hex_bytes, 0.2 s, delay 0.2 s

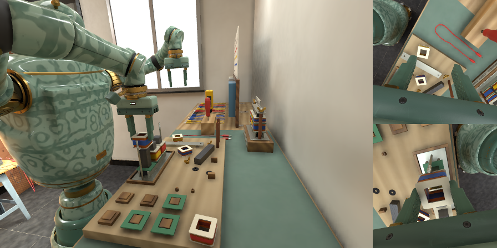R -150 186 518, 0 100 0, -98 0 22, 47. L -44 62 887, 1 100 0, 99 -1 15, 60. Base. Camera 348, -2 29 96, 100 7 0

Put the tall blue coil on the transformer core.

7FD8078AA8008008009D8800800800800800800745800800800
